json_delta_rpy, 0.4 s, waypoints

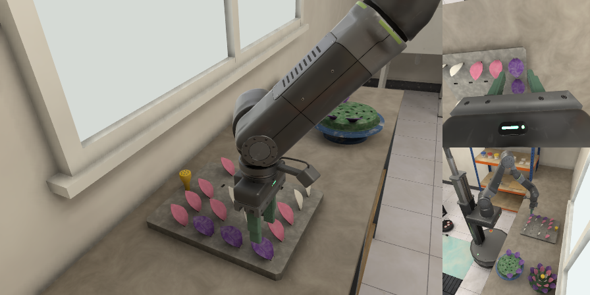R 501 134 98, -1 -1 -100, 4 100 -1, 48. Base. Camera 302 566 547, 46 -73 -50, -87 -49 -8

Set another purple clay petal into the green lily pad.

{"arm": {"position": {"x": 0.3, "y": -1.9, "z": -51.3}, "rotation": {"roll": 0.2, "pitch": -0.1, "yaw": -0.1}}, "base": {"forward": 0.1, "left": 0.0, "turn_left": 0.0}}
